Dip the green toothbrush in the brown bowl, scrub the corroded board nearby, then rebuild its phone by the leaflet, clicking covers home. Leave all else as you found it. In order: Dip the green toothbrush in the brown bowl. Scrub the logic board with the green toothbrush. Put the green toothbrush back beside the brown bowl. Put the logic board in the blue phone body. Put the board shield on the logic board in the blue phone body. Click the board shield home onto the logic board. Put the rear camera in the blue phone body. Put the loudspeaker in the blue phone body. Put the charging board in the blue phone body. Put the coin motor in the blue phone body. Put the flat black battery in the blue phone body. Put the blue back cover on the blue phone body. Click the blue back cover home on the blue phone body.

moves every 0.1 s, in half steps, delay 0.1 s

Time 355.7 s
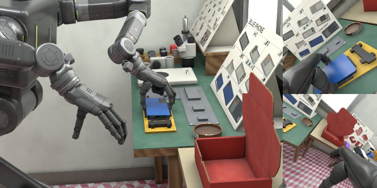C520 R467617488500600500599500485096t515488623i521606624m504606625r487607622l472604602e372545466 L505640590502600500400502498069t515495624i524411625m507411625r490458556l478459551e492566663

hold
hold
hold
L497498504
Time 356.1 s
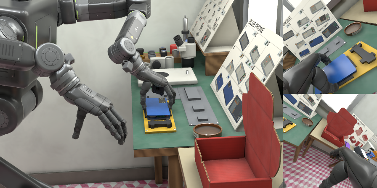C520 R467617488500600500599500485096t515488623i521606624m504606625r487607622l472604602e372545466 L505640590502600500400502498069t515495624i524411625m507411625r490458556l478459551e492566663

hold
hold
L500498502
hold
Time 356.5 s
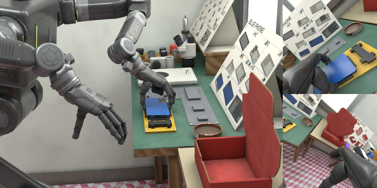C520 R467617488500600500599500485096t515488623i521606624m504606625r487607622l472604602e372545466 L505640590502600500400502498069t515495624i524411625m507411625r490458556l478459551e492566663

hold
Lt500495500i500502500m500503500
Lt501500500i500500501m500501500
Lt500501500i500499500m500499500
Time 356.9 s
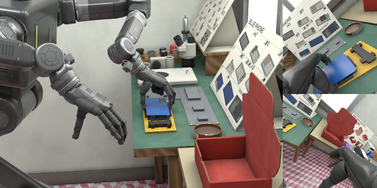C520 R467617488500600500599500485096t515488623i521606624m504606625r487607622l472604602e372545466 L505640590502600500400502498069t515495624i524411625m507411625r490458556l478459551e492566663

Lt500501500i500498500m500498500
Lt500502500i500498499m500497500
Lt500503500i500497500m500497500
Lt500504500i500497500m500497500
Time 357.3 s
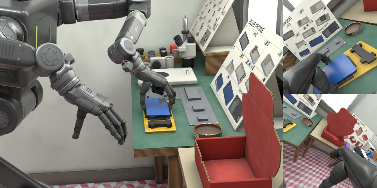C520 R467617488500600500599500485096t515488623i521606624m504606625r487607622l472604602e372545466 L505640590502600500400502498074t516497624i524409625m507409625r490458556l478459551e492566663

hold
Lr500502503l501502503
Lt499500500r500502506l501502505
L500496502r500501505l500501504
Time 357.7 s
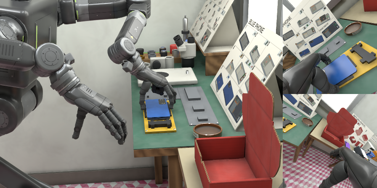C520 R467617488500600500599500485096t515488623i521606624m504606625r487607622l472604602e372545466 L505640590502600500400502498080t516501624i524406625m507406625r490458557l478459551e492566663

L500490502r500500503l500500505
L500484502r500500502l500500504
L498482502r500500502
L498486502r500500502
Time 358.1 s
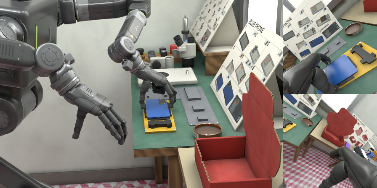C520 R467617488500600500599500485096t515488623i521606624m504606625r487607622l472604602e372545466 L505638590502600500400502498080t515501624i524406625m507406625r490460562l478461558e492565664

Lr500500502l501500501
L500496502r500500502
Lr500500502
hold
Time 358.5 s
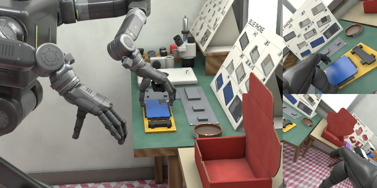C520 R467617488500600500599500485096t515488623i521606624m504606625r487607622l472604602e372545466 L505637590502600500400502498080t515501624i524406625m507406625r490460565l479461559e492565664

Lt500495500i500503500m500503500
Lt500490500i500509500m500508500
L500500502t500486500i500512500m500512500
Lt500487500i500512500m500512500
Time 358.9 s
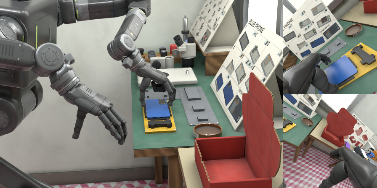C520 R467617488500600500599500485096t515488623i521606624m504606625r487607622l472604602e372545466 L505637590502600500400502498072t515496624i524409625m507409625r490460566l479461559e492565664

Lt500495500i500507500
Lt501489499i499505500m500505499r500500499l500500499
Lt500501500i500502500m500502500r499500500l500501500
Lt500497500i500504500m500503500
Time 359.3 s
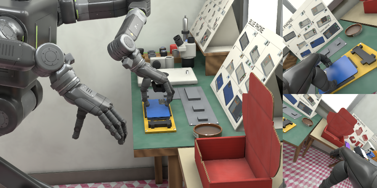C520 R467617488500600500599500485096t515488623i521606624m504606625r487607622l472604602e372545466 L505637590502600500400502498048t515484624i524421625m507421625r490460566l479461559e492565664

Lt501487498i499509499m499508498r500500499l500500499
Lt500499500i500502500m500502500r500500501l500499500
Lt500492499i500505499m500505499r500500499
Lt499507501i501497500m500497501r500500501l500500501
